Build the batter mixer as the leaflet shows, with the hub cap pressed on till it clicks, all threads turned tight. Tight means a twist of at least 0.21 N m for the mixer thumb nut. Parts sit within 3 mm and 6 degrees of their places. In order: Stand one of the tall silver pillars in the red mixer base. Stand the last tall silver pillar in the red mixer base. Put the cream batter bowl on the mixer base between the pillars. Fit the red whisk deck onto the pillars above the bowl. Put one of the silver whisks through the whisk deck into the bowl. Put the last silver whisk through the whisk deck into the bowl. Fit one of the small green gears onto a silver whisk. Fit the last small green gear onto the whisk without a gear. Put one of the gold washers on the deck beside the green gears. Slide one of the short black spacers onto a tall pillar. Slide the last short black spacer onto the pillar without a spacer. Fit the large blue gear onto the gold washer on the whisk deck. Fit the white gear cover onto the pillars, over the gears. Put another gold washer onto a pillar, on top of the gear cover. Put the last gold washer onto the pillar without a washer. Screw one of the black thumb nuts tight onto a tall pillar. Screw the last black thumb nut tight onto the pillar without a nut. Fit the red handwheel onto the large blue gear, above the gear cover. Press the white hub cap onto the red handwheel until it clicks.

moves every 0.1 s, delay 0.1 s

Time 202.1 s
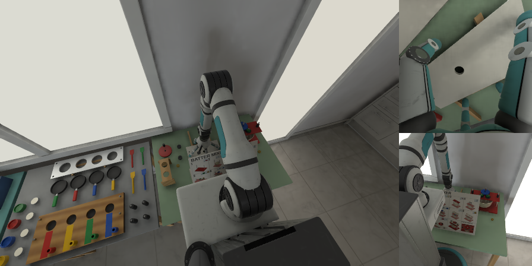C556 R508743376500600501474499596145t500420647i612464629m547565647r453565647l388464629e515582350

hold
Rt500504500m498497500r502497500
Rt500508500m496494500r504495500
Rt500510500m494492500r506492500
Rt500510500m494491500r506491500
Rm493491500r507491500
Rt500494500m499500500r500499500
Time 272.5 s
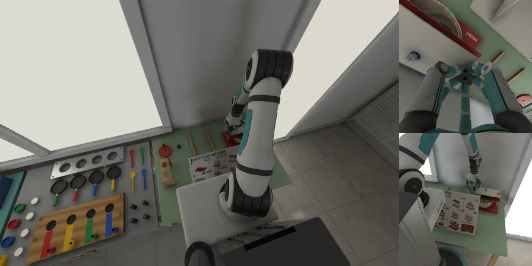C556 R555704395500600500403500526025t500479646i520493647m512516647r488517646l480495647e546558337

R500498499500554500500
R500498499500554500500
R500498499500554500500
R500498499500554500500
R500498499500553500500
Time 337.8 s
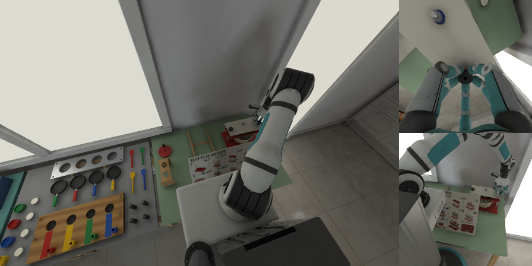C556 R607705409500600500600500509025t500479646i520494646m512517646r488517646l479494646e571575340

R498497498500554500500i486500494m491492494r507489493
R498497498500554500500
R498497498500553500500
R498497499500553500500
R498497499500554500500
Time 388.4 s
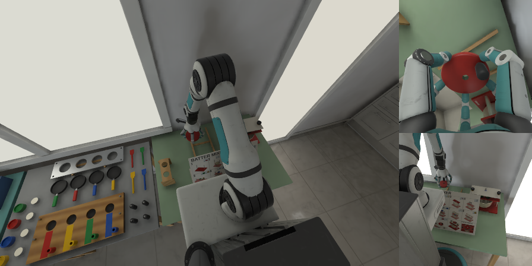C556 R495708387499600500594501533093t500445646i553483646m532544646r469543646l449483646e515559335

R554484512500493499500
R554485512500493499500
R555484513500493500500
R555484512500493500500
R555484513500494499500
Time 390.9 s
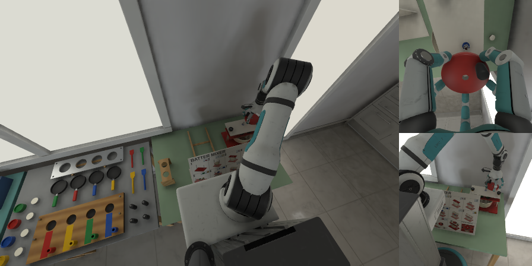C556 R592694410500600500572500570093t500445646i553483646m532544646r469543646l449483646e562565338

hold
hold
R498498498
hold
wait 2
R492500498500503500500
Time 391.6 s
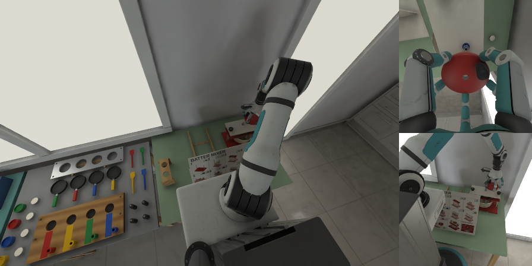C556 R591694410500600500572500570093t500445646i553483646m532544646r469543646l449483646e562565338

R485502497500505500500
R478504496500507500500
R477506496501508500500
R480509496501507500500
R485510497500505500500
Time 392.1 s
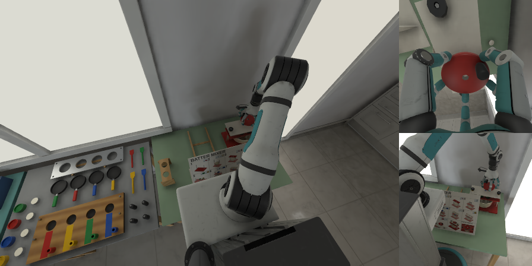C556 R582697409500600500579499561093t500445646i553483646m532544646r469543646l449483646e558564339

R492508498500503500500
hold
hold
R500499499
hold
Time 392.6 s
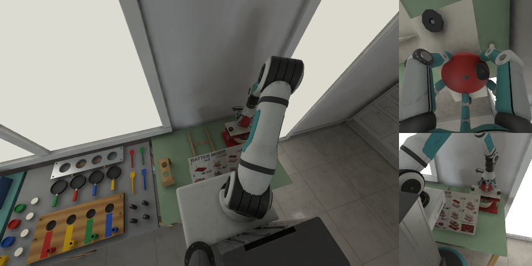C556 R580700409500600500581499558093t500445646i553483646m532544646r469543646l449483646e557565340

hold
hold
R500501499
R500503499
R500504499i472511493
R500504499
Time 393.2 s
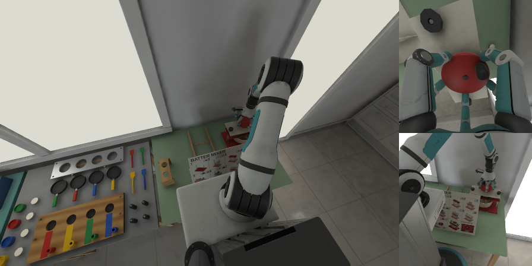C556 R580702409500600500581500558093t500445646i553483646m532544646r469543646l449483646e557566340

R500505499
R500505499
R500504498
R500504498
R500505498
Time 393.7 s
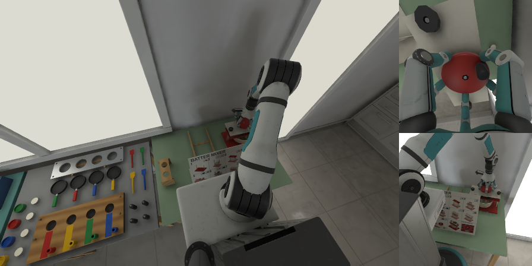C556 R580705408500600500581499558093t500445646i553483646m532544646r469543646l449483646e558568342

R499505499
R499504499
R500502499
R500499499
hold
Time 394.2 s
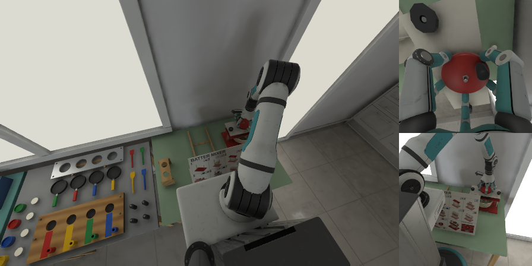C556 R580706409500600500581499558093t500445646i553483646m532544646r469543646l449483646e558569342

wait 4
Rt500514498i480507497m488482496r513483496l520506497
R500498499t500504500i494502500m496495500r504495500l506502500
Rt500499500i501500500m500501500r500501500l499500500
hold
Rt500499500m500501500r500500499
Ri501500500r499500500l499500500
Rt500497500i503499500m502502500r498502500l497499500
R500498499t500496500i504499500m502503500r498503500l496499500
R500493499t500497500i502499500m502502500l498499500
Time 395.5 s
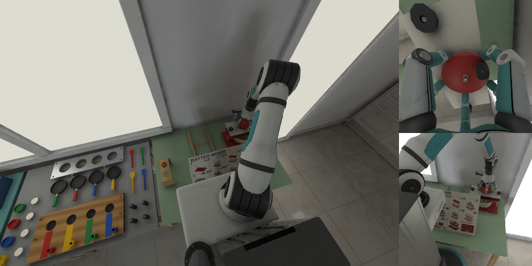C556 R580706409500600500581499558101t500441646i557482647m534548647r466546646l445482647e558568342

R500487498t500499500r499502500l498499500
R499478498
R499473499t500501500
R500474500
R500480499
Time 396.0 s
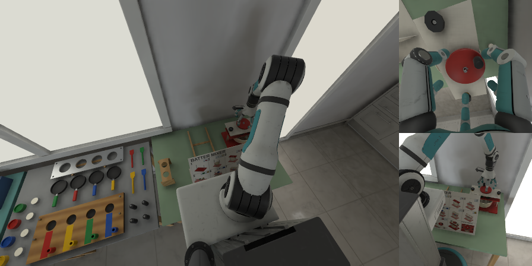C556 R580695409501600501581499558104t500440646i558481647m535548647r465548646l443481647e557562338

R500489499
R500495499
hold
hold
hold
R499491502500498501500t500504500i497501500m498497500r502497500l503501500
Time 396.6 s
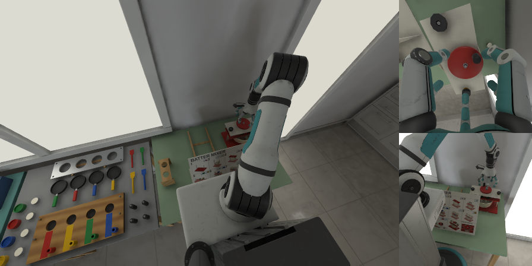C556 R580693409500600500581499558103t500440646i558481647m535548647r465548646l443481647e556561337

R498484507500496500500t500507500i493502500m496494500r504494500l507502500
R496485516500491500500t500510500i490503500m494492500r506492500l510503500
R494493525500486500500t500511500i489504500m493491500r507491500l511504500
R493502531500483500500t500511500i489504500m493490500r507491500l511504500
R492509533500481500500t500511500i489504500m493490500r507491500l511504500
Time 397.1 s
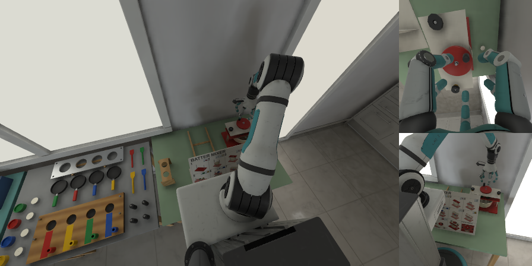C556 R577688419500600500568500573078t500454647i546485647m528538647r472538646l455485647e555565340

R492517531500482500500t500511500i489504500m493490500r507491500l511504500
R494526528500484500500t500511500i488504500m493490500r507491500l512504500
R495538523501487500500t500511500i488503500m493490500r507491500l512504500
R496547518501490500500t500511500i488503500m493490500r507491500l512504500
R497553512501493500500t500506500i494502500m497496500r503495500l505501500
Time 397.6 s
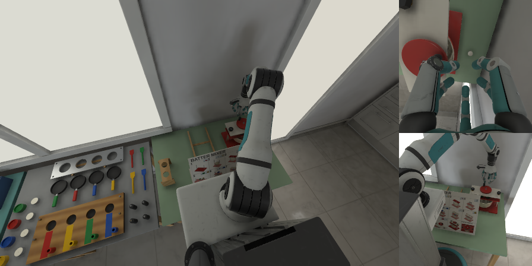C556 R574705433500600499546501589044t500471647i529490647m518524647r482525647l471491647e555585352

R498555508501495500500t500506498i492503497m495493497r505493497l509502497
R498555504501497500500t500501500i498501500m499498500r500499500l502500500
R499553502501498500500t500503500i496501500m498497500r502497500l503501500
R499543501t500502501
R499530500t500504498i494502497m496495497r503495498l507502497
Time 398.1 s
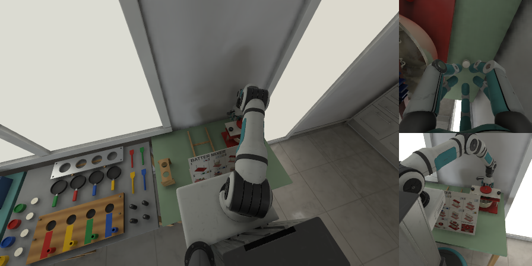C556 R574733436500600499541501591032t500476646i523493646m514519646r486520646l477492647e555609357

R500515499t500511495i484505492m490486492r509487493l517506492
R500505499t500499500i501500500m500501500r499501500l499500500
Rt500502500i497501499m498498499r502498499l502501499
Rt500494503i508497504m505507504r496506504l491497504
Rt500497502i505498503
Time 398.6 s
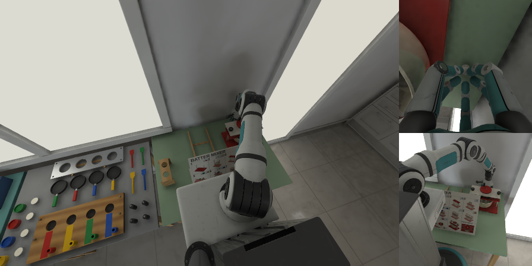C556 R574738436500600500541500591022t500480645i517494644m510514644r489516644l483494644e555612358

Rm503504503
R500500499
R500505499l499500501
R501510499
R501513499
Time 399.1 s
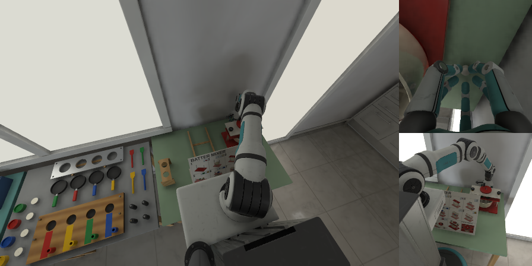C556 R574740436500600500541500591030t500477647i521493647m513518647r487518646l478493647e556615358

R500514499
R500509499
R499504499
hold
hold
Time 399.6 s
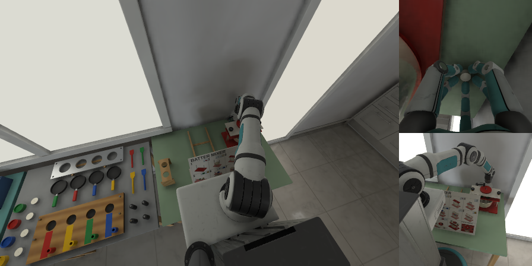C556 R574745437500600500541500591030t500477647i521493647m513518647r487518646l478493647e556620358

hold
Rt500504500i497501500m498497500r502498500l504501500
Rt500506500i495502500m497495500r503497500l505502500
Rm497495500r503496500l505502500
Rt500506500i495502500m496495500r502496500l506502500
Rt500506500i495502500m496495500r502496500l506502500
Rt500500499i497501500m499499499r500499500l501500499
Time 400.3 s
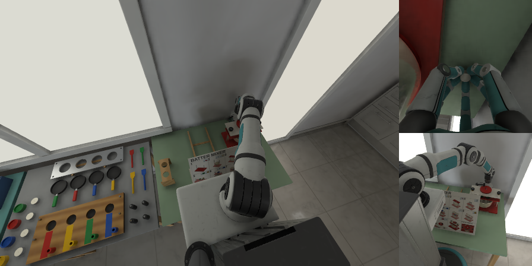C556 R574745437500600500541500591020t500483647i517495647m510514648r489515647l483495648e556619358

Rt500508494i489503493m492489492r507491493l512504492
Rt500516489i479506485m486480483r514482485l523507484
Rt500522486i472509478m482474477r518476479l530510478
Rt500521487i474509480m483475479r517477481l528510479
R500494499i474509481m483476480l528510480
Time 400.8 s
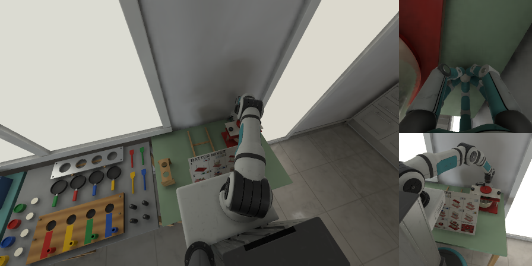C556 R574745436500600500541500591016t500485646i514495646m509513646r490513645l485495646e556619358

R500485498t500520488
R500473498
R500460498
R500451497
R501448495
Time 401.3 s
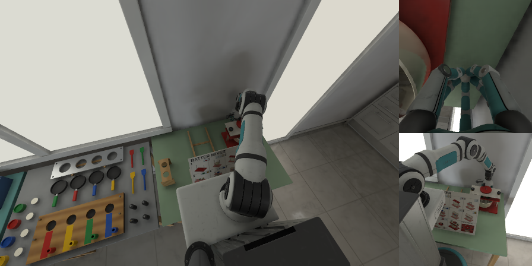C556 R574732436500600500541500591016t500485646i514495646m509513646r490513645l485495646e555604357

R501448492
R501447490
R502448487
R503450483
R504454477
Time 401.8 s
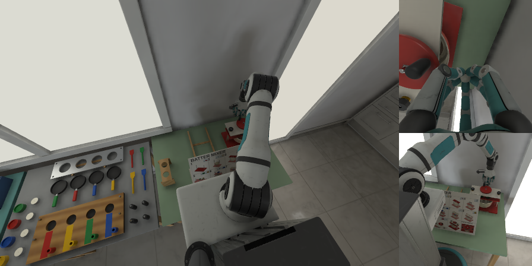C556 R575705431500600501541499591016t500485646i514495646m509513646r490513645l485495646e555580349

R505460472
R506468467
R507475463
R507486465
R505498471
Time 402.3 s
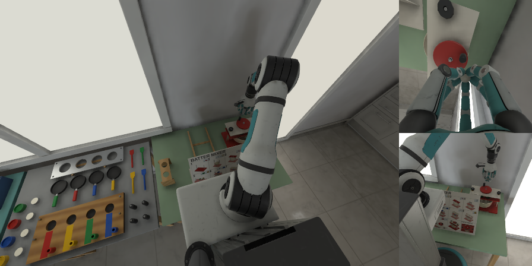C556 R578687415500600501541499591016t500485646i514495646m509513646r490513645l485495646e555560337

R503510480
R502518489
R501517496499500500500
R500509498
hold
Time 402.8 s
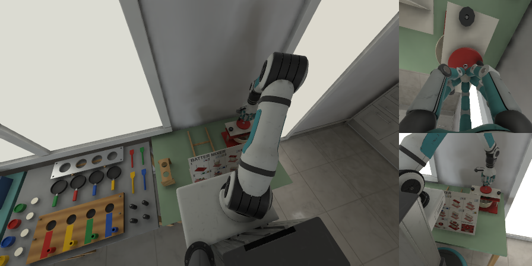C556 R579693408500600499541501591016t500485646i514495646m509513646r490513645l485495646e556561337

hold
hold
hold
hold
R500502500
R501504500
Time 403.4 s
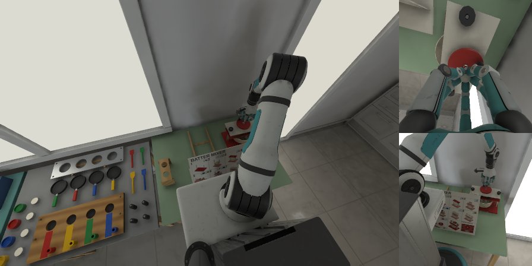C556 R579694408500600499541501591016t500485646i514495646m509513646r490513645l485495646e556562338

R501505499501500500500
R501504499i474508482l527511480
R500505499
R500505499
R500505499
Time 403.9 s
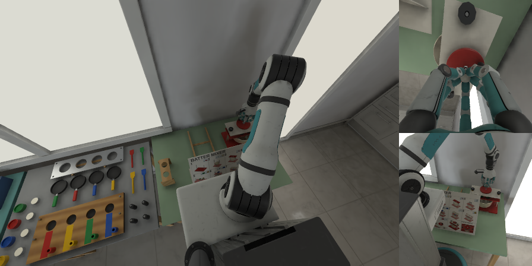C556 R579697409500600500541500591016t500485646i514495646m509513646r490514645l485496646e557563339

R500504499
R500505499
R500505499
R500505499
R500504499
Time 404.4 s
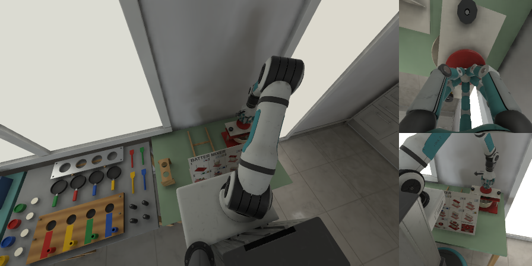C556 R579700409500600500541500591016t500485646i514495646m509513646r491514645l484496646e557565340

R500505499
R500505499
R500499499
hold
Ri475509481r515477481
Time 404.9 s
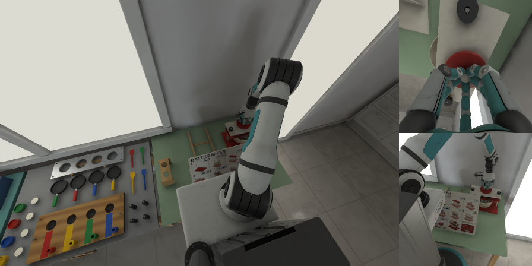C556 R579701409500600500541500591016t500485646i514495646m509513646r491514645l484496646e558566340

hold
hold
hold
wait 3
R500498498
Rl528509480
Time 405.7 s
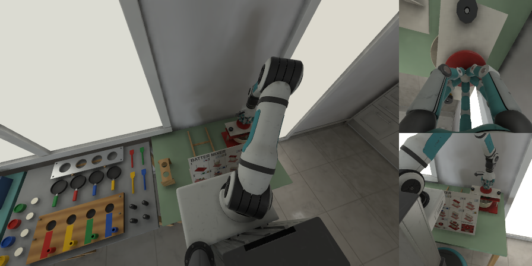C556 R579701409500600500541500591016t500485646i514495646m509513646r490514645l484496646e558565340

R500500499
R499503499
R499505499
R500506499
R500503499
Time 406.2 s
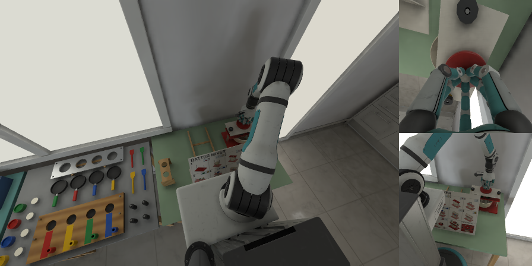C556 R579702409500600500541500591016t500485646i514496646m509513646r490513645l485495646e558566341

hold
hold
R500502499t499521486i473509479m482474477r517476479l529512477
R500503499t499523485i471509477m480473475r518474477l531512475
R500506498l531513475
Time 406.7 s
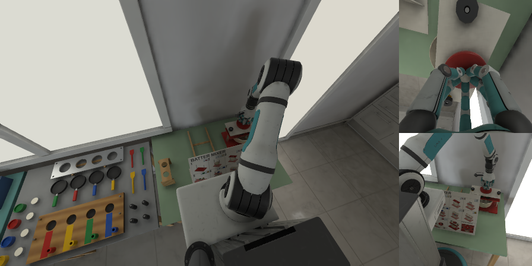C556 R579703409500600500541500591016t500485646i514496645m509513646r490513645l485495646e558567341

R500508498t499523484i470510477m480472474r519473476
R500510498
R500511498
R500512498i470509476r519474476l532511475
R501514499
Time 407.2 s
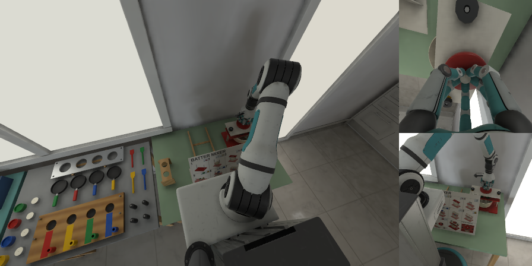C556 R580704410500600501541499591015t500486645i514496645m509512646r490513645l485495645e558568343

R501517499
R501519498
R501501502500500500500
hold
hold
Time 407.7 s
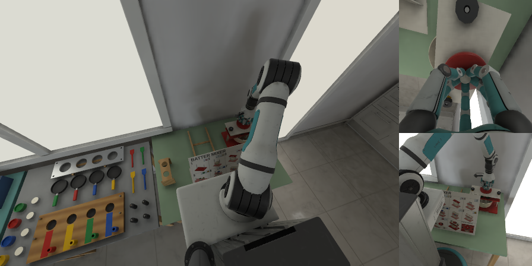C556 R579703409500600500541500591015t500485645i514496645m509512646r490513645l485494645e558567342

hold
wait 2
Rt500522486i471509478m481474476r519475478l530511477
Rt500511494i485505491m490486491r510487491l516506491
R501501501t500500499i499500500m500499500r500499500l501500500
Rt500499500i501500500m500501500r500501500l499500500
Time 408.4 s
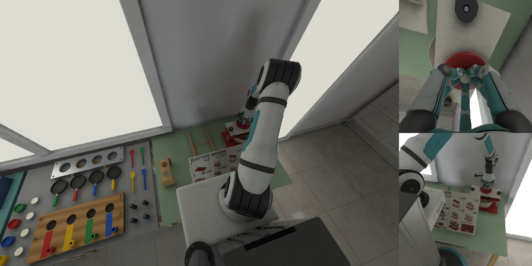C556 R579703410500600500541500591016t500485646i514495645m509512646r490513646l485494646e558567342

hold
Rt500500499i500501499m500501499r500501499
Rt500500499i501501499m501501499r499501499l499501499
Rt500497499i503500499m502504499r498503499l496500499
R501500499t500497500i504500499m503504500r498503500l496500500
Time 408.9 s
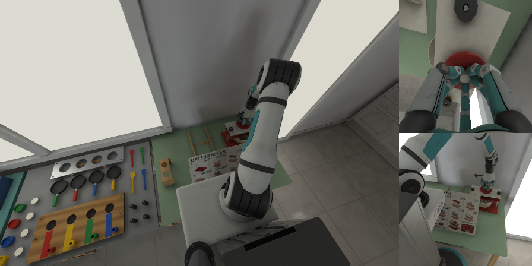C556 R580703410500600500541500591020t500482645i516494645m510514645r489515645l483492645e558567342

R501492499t500497500r499502500
R500482498i501500501m501501501r500500501l498500501
R501470496l500500501
R502462494t500500501i501500501m500501501r500500501l499500501
R504460491t500499501i502499500m501501500r499501500
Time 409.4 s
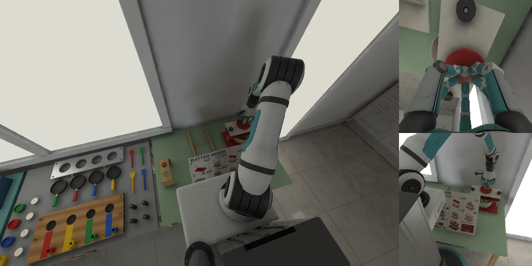C556 R580695409500600501541499591027t500479645i519494646m513517646r487517646l480492646e557560336

R505464487i502499500r499502500l499500500
R508468483t500498501i502499501m501501500r499502501l499500500
R510471479l499500500
R512476475
R514481472
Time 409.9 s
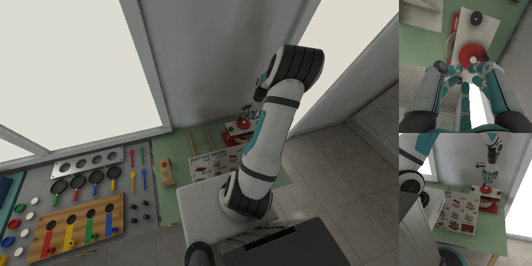C556 R584677401500600501541499591030t500477646i522493646m514518646r486519647l478492646e556549325

R516486468
R517489466
R515494469
R512497476
R507499486
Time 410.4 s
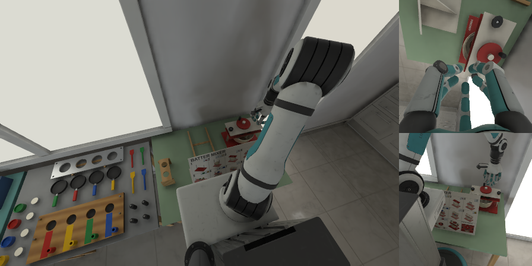C556 R592672385500600501541499591031t500477647i522493647m514518646r486519647l478492646e557543315

hold
hold
hold
hold
R500499498
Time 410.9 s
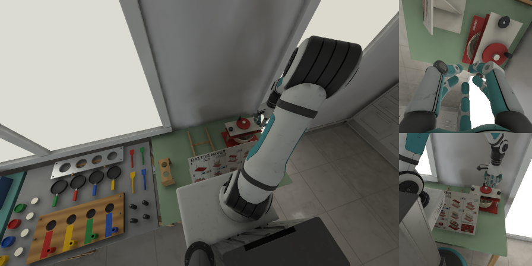C556 R593672383500600501541499591031t500477647i522493647m514518646r486519647l478492646e557542314

hold
hold
hold
hold
hold
hold
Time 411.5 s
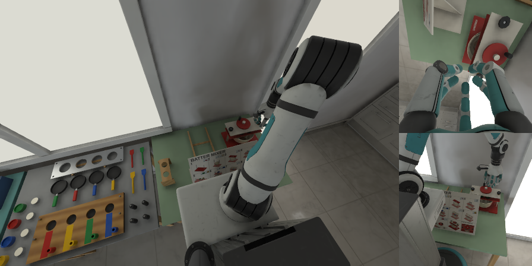C556 R593672383500600501541499591031t500477647i522493647m514518646r486519647l478492646e557542314

hold
hold
hold
hold
hold
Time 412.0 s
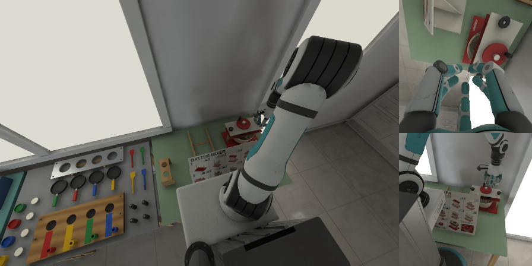C556 R593672383500600501541499591031t500477647i522493647m514518646r486519647l478492646e557542314

done
